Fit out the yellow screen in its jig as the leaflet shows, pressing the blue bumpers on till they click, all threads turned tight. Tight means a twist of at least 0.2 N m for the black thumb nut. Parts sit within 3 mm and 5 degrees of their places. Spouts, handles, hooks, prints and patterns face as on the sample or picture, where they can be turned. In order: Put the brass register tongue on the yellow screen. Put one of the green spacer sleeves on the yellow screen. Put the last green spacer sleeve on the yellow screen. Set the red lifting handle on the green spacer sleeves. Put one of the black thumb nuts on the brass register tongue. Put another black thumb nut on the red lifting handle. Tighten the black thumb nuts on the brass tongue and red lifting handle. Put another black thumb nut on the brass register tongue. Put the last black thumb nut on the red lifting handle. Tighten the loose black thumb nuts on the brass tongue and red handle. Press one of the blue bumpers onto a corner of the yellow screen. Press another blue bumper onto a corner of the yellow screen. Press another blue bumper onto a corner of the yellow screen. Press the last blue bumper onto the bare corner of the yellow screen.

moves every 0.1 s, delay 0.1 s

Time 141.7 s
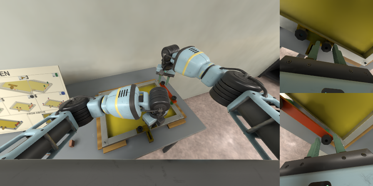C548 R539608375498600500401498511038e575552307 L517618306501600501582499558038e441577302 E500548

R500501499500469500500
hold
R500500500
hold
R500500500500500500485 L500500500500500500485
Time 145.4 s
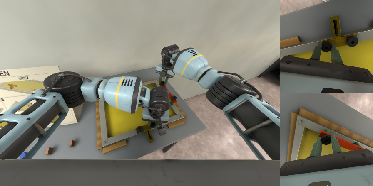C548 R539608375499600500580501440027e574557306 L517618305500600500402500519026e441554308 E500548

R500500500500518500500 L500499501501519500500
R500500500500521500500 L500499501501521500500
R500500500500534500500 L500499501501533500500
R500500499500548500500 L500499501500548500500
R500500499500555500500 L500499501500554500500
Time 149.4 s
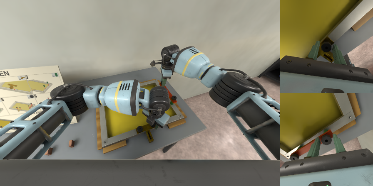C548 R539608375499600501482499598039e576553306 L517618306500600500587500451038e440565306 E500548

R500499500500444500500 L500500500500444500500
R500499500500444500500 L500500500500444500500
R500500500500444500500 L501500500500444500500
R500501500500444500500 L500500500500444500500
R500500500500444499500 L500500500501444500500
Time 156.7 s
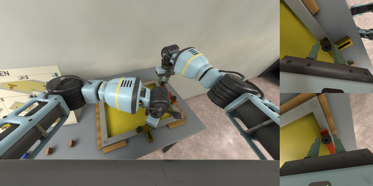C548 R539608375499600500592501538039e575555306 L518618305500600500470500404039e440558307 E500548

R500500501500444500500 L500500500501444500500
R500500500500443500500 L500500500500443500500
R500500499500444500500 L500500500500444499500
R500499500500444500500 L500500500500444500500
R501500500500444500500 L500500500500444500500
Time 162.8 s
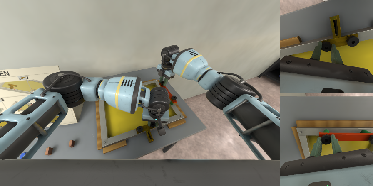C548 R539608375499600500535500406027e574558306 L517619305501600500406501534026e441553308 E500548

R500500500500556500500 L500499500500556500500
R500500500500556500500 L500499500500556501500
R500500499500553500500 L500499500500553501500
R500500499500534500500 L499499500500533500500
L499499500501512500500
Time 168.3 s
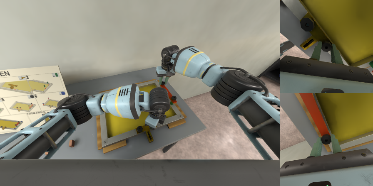C548 R539608375499600501401499484027e576552307 L517619305500600500551499586027e441574303 E500548

R500500500499511500500 L500500501500511500500
R500500500499532500494 L500500501500532500494
R500500500500547500500 L500500501500547500500
R500500500500551500500e500505500 L500500501500552500500
R499500500500552500500 L500500501500553501500
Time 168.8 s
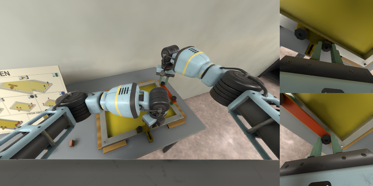C548 R539608375499600500409499542027e575553307 L517619305501600500590499543027e440570304 E500548

R499500500500552500500 L500500501500553501500
R499500500500552500500 L500500501500553500500
R499500500500552500500 L500500501500553500500
R499500500500552500500 L500500501500553501500
R499500500500552500500 L500500501500553500500
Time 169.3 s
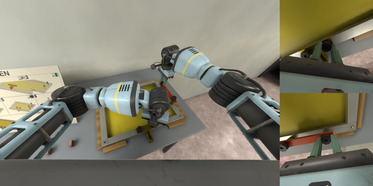C548 R539608375499600500483500599027e575554307 L517619305500600500586500449027e440564306 E500548

R499500500500552500500 L501500501500553500500
R499500500500552500500 L501499500501553500500
R499500500500551500500 L500499500501552500500
R499500500500552500500 L500499500500553500500
R499500500500552500500 L500499500500553500500
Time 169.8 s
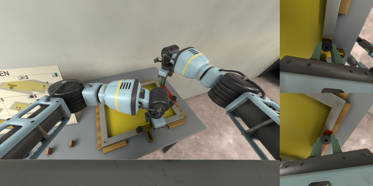C548 R539608375499600500571501570027e575555306 L517619305500600500506500400027e440559307 E500548

R499500500500552500500 L500499500500553500500
R499500500500552500500 L500499500500552500500
R499500500500552500500 L500499500500552500500
R499500500500552500500 L500499499500553500500
R499500500500551500500 L500499499500552500500
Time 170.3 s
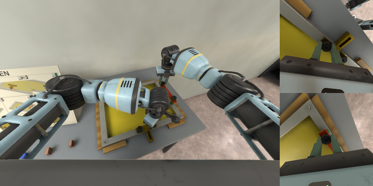C548 R539608375499600500598501481027e575556306 L517619306500600500421500439027e440556308 E500548

R499500500500552500500 L500499499500552500500
R500500500500553500500e498506499 L500499499500552500500
R500500500500553500500 L500499499500553500500
R500500500500552500500 L500499499500553500500
R500500500500540500500 L500499499500553501500
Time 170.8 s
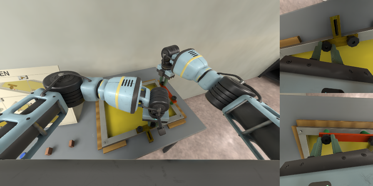C548 R539608375498600500540501409027e574558306 L517619306501600500405501531027e441553308 E500548

R500500499500521500500 L499499499500553501500
L499499499500540500500
R500500500 L500499500500520500500
L500499500
hold
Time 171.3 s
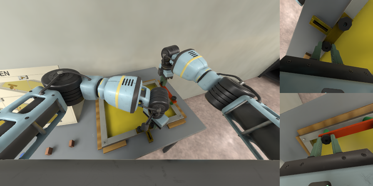C548 R539608375498600500524501403027e574558306 L517619305500600500436500576027e441551309 E500548

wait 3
L500498500
hold
hold
R500500500500512500500 L500498500501501500512
R500500500500521500500
R500500500500517500500 L500498500500501500500
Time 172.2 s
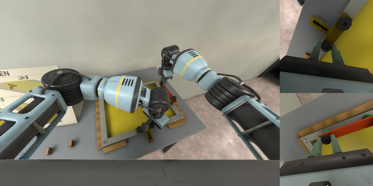C548 R539608375498600500510500401027e574558306 L517618305501600501436500577039e441551308 E500548

hold
hold
hold
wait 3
L500501500
hold
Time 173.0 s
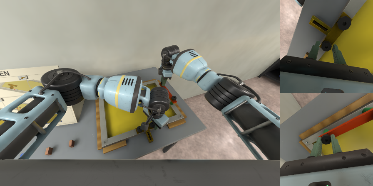C548 R539608375498600500505500400027e574559306 L517619305501600500437500577039e441551308 E500548

L500501500
hold
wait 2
R500500500500502500512
hold
hold
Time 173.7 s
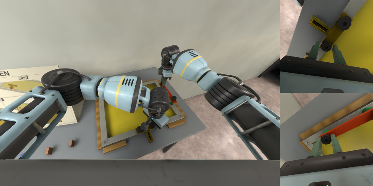C548 R539608375498600500504500400039e574559306 L517619305501600500437500577039e441551308 E500548

R500499500500500500500
R500499500500490500500 L500500500500489500500
R500500500500472500500 L500500500500471500500
R500500500500459500500 L500500500500457500500
R500500501500455500500 L500500500500453500500e500501500
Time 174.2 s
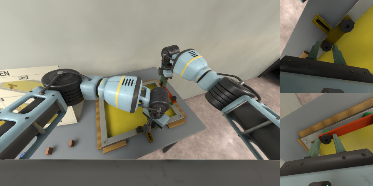C548 R539608375498600500531501405039e574558306 L517619305500600500417500556039e441552308 E500548

R500500501500465500500 L500500500500453500500
R499500500500483500500 L500500500500452500500
L500500500500452500500
L500500500501452500500
L500500500501452500500
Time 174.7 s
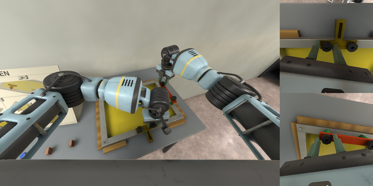C548 R538608375498600500565501424039e574557306 L517619305500600500404500472039e441554308 E500548

L500500500500452499500
L500500500500452499500
L500500500500453500500
L500500500500464500500
L500500500500482500500
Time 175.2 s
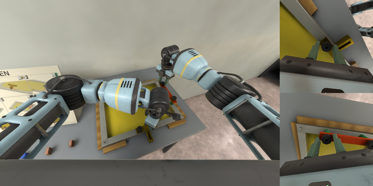C548 R538608375498600500565501424039e574557306 L517619305500600500460501408039e440557308 E500548

hold
L500500500
hold
R500492500 L500492500
R500478500 L500477500
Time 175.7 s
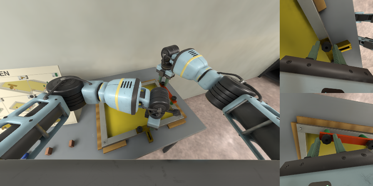C548 R538608375499600500565501424039e574557306 L517619305500600500469500405039e440557308 E500548

R505469495502497500500 L496469501501497500500
R513472485504494500500 L490473503502490499500
R521479476506492499500 L487480504502486498509
R526488470508489499500 L485486505503484498500
R529494467508488499500 L484491505503484498500
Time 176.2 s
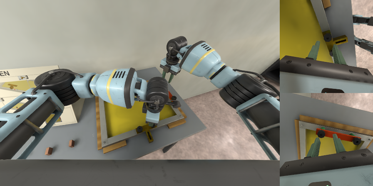C548 R545594368499600508572506431039e594555301 L513605307502600503483504401048e434550309 E500548

R532497463508487498500 L483493506503483498500
R533496461508486497500 L482493506503482498500
R534497460507485497500 L482494505503482498500
R534497460506486496500 L482494506503482497500
R534498460505486494500 L483495506502482496500
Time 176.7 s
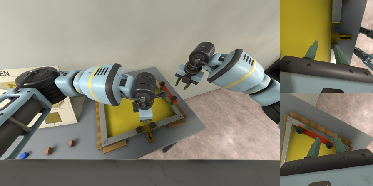C548 R562592347500597523587511453039e621557283 L504602310504599510517510402048e423549308 E500548

R534497460505486493500 L482495506502482496500
R534497461505486493500 L482496506502482497500
R533497463505487493500 L482496506503482496500
R528498468504489494500 L482496505503483496500
R521498475503492495500 L482496505502483496500e480497494
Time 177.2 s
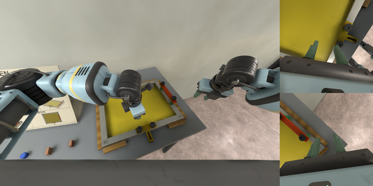C548 R580591327506594535597503477039e638552259 L494599313507598517549511414048e411550305 E500548

R511499487502496497500 L482497506502482495500
L482497507502482495500
R500501500 L482496506502483495500
R500500500 L482496506502483495500
L482496505502482494500
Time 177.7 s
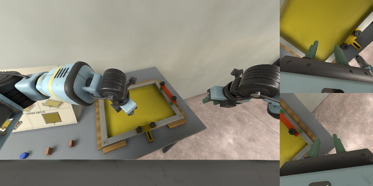C548 R584590321507592537598500482039e640551254 L484597316510597523575508435048e401550300 E500548

L482496505501482494500
L482496506501483494500
L484497506502485494500
L490498503501491497500
L497499501500497499500
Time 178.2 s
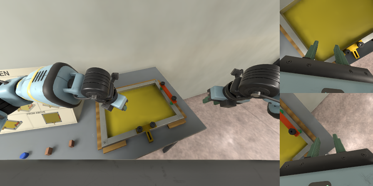C548 R584590322507593537598500482039e640551254 L475595319512595529592500461048e391551295 E500548

hold
hold
hold
R500500500
B500502503
B499506513
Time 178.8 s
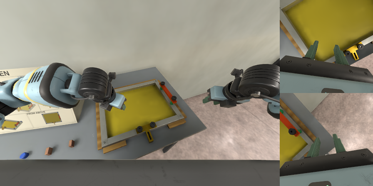C548 R584590322507593537598500482039e640551254 L475595319512595529592500462048e391551295 E500548

B497511526
B495517539
B494523549
B492528558
B491531566
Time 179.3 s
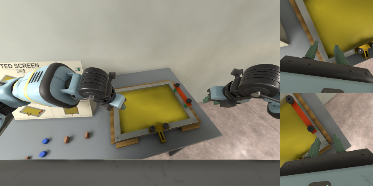C548 R584590322507593537598500482039e640551254 L475595319512595529592500462048e391551295 E500548

B490533573
L499500499 B490534575
B489534577
B489534576
B490533573
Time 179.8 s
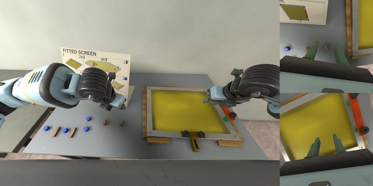C548 R584590322507593537598500482039e640551254 L475595319513595529592500462048e391551295 E500548

B492530567
B492527560
B494523549
B495518539
B497512527
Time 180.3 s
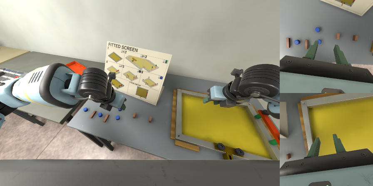C548 R584590322507593537598499482039e641551254 L475595319513595529592499462048e392551295 E500548

B498506515
hold
hold
hold
hold
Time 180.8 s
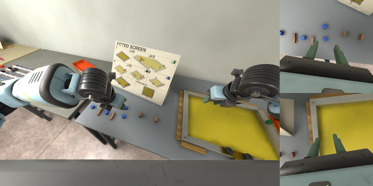C548 R584590322507593537598500482039e640551254 L475595319512595529592500462048e391551295 E500548

hold
L500512501
L501524501
L500532501500499500500
L500533501
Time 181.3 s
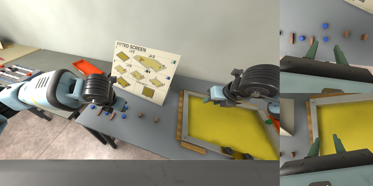C548 R584590322507593537598500482039e640551254 L475603320512595529593500462048e391556294 E500548

L500531501
L500526500
L500515500
hold
hold
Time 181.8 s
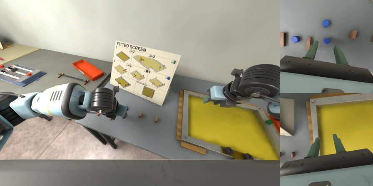C548 R584590322507593537598500482039e640551254 L475614320512595530593500463048e392562293 E500548

hold
L502509503
L504518506e504506501
L503521506
L502517504
L501516501
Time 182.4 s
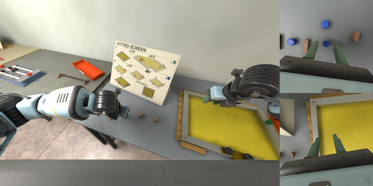C548 R584590322507593537598500482039e640551254 L476621322512595529593500463048e393565293 E500548

L500515500
L500509500
L500503500
hold
L500500500500499500460
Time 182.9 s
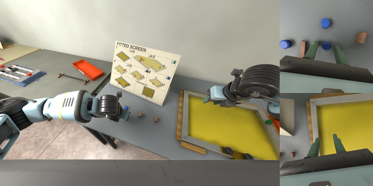C548 R584590322507593537598500482039e640551254 L476626322512595530593500463048e394567293 E500548

L500500500500499500460
L500500500500500500461
hold
hold
hold
R500487500 L500485500
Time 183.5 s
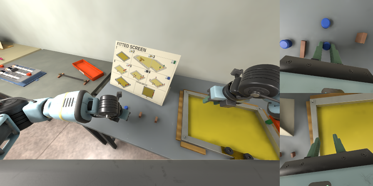C548 R584590322507593537598500482039e640551254 L476626322512595530593500463022e394568293 E500548

R500474500 L501469500
R499464501 L505460498500502500500e502479508
R499462501 L511462495500505501500e507479511
R499461501502500500500 L524469490499510501500e518483515
R499462502504500500500 L536478485498514501500
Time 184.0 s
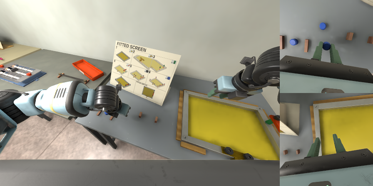C548 R584574322507592538598500482039e639546257 L480609321513595529591500458022e397558297 E500548

R497462504506500499500 L542486482498516501500
R494465506510500498500 L545492481499518501500
R492475508513500497500 L546497481499519501500
R492485508514500497500 L547499480499519500500
R495494505509500499500 L546500481499518500500
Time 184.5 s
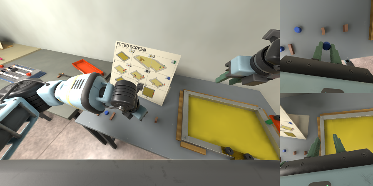C548 R581557324510584553598499482039e637543262 L503604311519596521573501431022e418557306 E500548

R499498502504500500500 L546500481500518500500e541498507
R500500500 L546500480500518499500e541497505
L546499480500518498500
L546501481500518498500
L546502481501519498500
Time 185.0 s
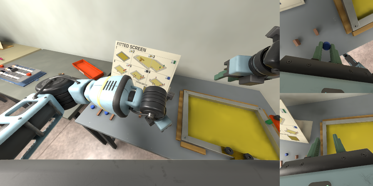C548 R580556325511581558598500482039e638543261 L528604300526596513545500411022e441557308 E500548

L545506481501518498500
L543510482501517498500
L533517486501513498500
L522521490501509498500
L511514495
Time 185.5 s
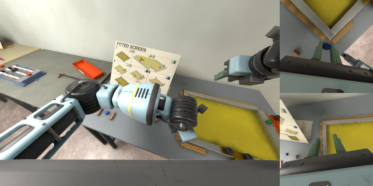C548 R580556325511581558598500482039e637543261 L549610291531595506517501402022e457561304 E500548

L504505498500501500500
hold
hold
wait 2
R501500500
R502501500
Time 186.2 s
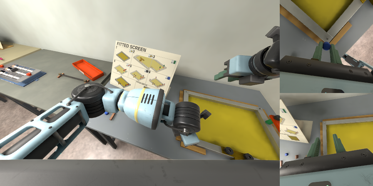C548 R580556325511581558598500482039e638543261 L551612290532595506515501401022e459561304 E500548

hold
hold
hold
L506503501
L512507502
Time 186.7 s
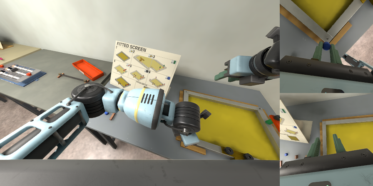C548 R581557325511581558598500482039e638543261 L552613290532595506515501401022e459562303 E500548

L513509501
L510508501
L505505500499500499500
hold
L499500500500500500500
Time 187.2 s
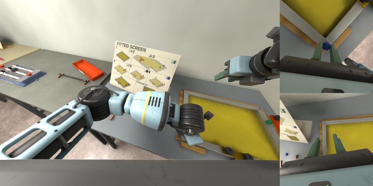C548 R581557325511581558598500482039e638543261 L556616290532595505515500401022e463564302 E500548

hold
hold
L500502500
L500503500
L500505500
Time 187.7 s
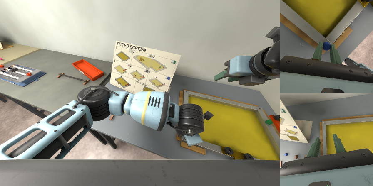C548 R581557325511581558598500482039e638543261 L556617290532595505515500401022e463564302 E500548

L500505500
L500506500
L500506500
L500507500
L500505500
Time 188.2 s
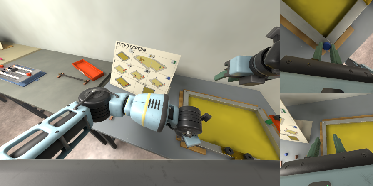C548 R581557325511581558598500482039e638543261 L556620290532595505515500401022e463565301 E500548

L500506500
L500508500
L500511500
L500513501
L500516501
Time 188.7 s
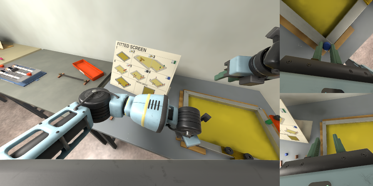C548 R581557325511581558598500482039e638544261 L557620291533594505515500401022e463566302 E500548

L500518501
L501521501
R502501502 L501501501500500500500
L501500501500500502500
hold
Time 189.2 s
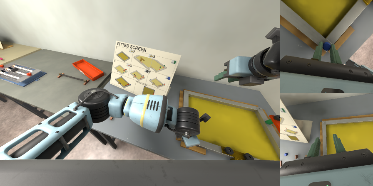C548 R581557325511581558598500482039e638543260 L556620290533594505515500401022e462566301 E500548

L500500501
hold
hold
R500501500 L500500501500500500520
L499500501500499501500
hold
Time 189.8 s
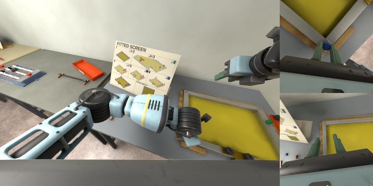C548 R581557325511581558598500482039e638543261 L557620290533594505515500401031e463566301 E500548

L500500499
hold
hold
L500498500
L500485500
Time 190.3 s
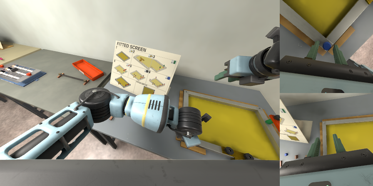C548 R581557325511581558598500482039e638543261 L556620290532595505516501401042e463565301 E500548

L499470501
L490464503500497501500
L478467505499493501500
L464474508499488501500
R497501500500499500509 L453480512500484502500
